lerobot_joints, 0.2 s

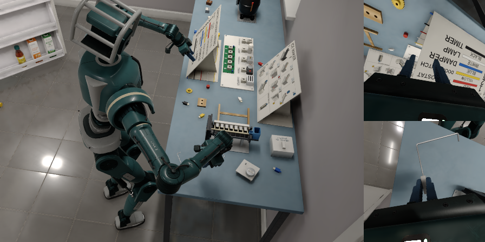R joints 46 85 -58 112 96 -87 25, 320 -384 123, -21 17 -96, 1 99 17, 11. L joints 74 63 -81 111 59 -59 39, 539 260 173, 57 -14 -81, 26 97 2, 44. Torso joints 422. Base. Camera -149 -1064 1371, 29 58 -76, 92 -38 6
{"right_j1.pos": 46.5, "right_j2.pos": 84.7, "right_j3.pos": -57.9, "right_j4.pos": 112.2, "right_j5.pos": 96.5, "right_j6.pos": -87.4, "right_j7.pos": 25.2, "right_grip.pos": 10, "left_j1.pos": 73.6, "left_j2.pos": 63.0, "left_j3.pos": -80.5, "left_j4.pos": 110.9, "left_j5.pos": 58.6, "left_j6.pos": -58.7, "left_j7.pos": 39.2, "left_grip.pos": 40, "t1.pos": 422.3, "forward.pos": 0.0, "left.pos": 0.0, "turn_left.pos": 0.0}

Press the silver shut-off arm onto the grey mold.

{"right_j1.pos": 52.0, "right_j2.pos": 80.2, "right_j3.pos": -57.0, "right_j4.pos": 112.2, "right_j5.pos": 94.0, "right_j6.pos": -92.6, "right_j7.pos": 12.0, "right_grip.pos": 0, "left_j1.pos": 73.4, "left_j2.pos": 63.0, "left_j3.pos": -80.6, "left_j4.pos": 110.8, "left_j5.pos": 58.4, "left_j6.pos": -58.4, "left_j7.pos": 39.2, "left_grip.pos": 40, "t1.pos": 424.0, "forward.pos": 0.0, "left.pos": 0.0, "turn_left.pos": 0.0}
